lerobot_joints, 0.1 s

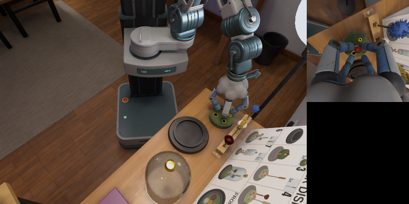R joints -87 66 11 123 1 35 48, 408 295 72, 18 5 -98, 88 -46 14, 37, tips 0 -28 158, 28 0 157, 0 28 157, -28 0 158. Torso joints 523. Base. Camera 790 -22 714, -56 5 -83, 7 100 1
{"j1.pos": -87.3, "j2.pos": 65.5, "j3.pos": 11.3, "j4.pos": 123.4, "j5.pos": 1.3, "j6.pos": 34.6, "j7.pos": 48.1, "grip.pos": 23, "thumb_x.pos": 0.0, "thumb_y.pos": -27.8, "thumb_z.pos": 157.5, "index_x.pos": 27.6, "index_y.pos": 0.0, "index_z.pos": 157.4, "middle_x.pos": 0.0, "middle_y.pos": 27.9, "middle_z.pos": 157.4, "ring_x.pos": -27.8, "ring_y.pos": 0.0, "ring_z.pos": 157.6, "t1.pos": 522.9, "forward.pos": 0.0, "left.pos": 0.0, "turn_left.pos": 0.0}

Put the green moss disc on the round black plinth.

{"j1.pos": -87.0, "j2.pos": 65.4, "j3.pos": 12.9, "j4.pos": 123.9, "j5.pos": 1.1, "j6.pos": 32.1, "j7.pos": 48.1, "grip.pos": 23, "thumb_x.pos": 0.0, "thumb_y.pos": -27.9, "thumb_z.pos": 157.5, "index_x.pos": 27.8, "index_y.pos": 0.0, "index_z.pos": 157.4, "middle_x.pos": 0.0, "middle_y.pos": 27.9, "middle_z.pos": 156.9, "ring_x.pos": -28.6, "ring_y.pos": 0.0, "ring_z.pos": 157.5, "t1.pos": 522.9, "forward.pos": 0.1, "left.pos": 0.0, "turn_left.pos": 0.0}
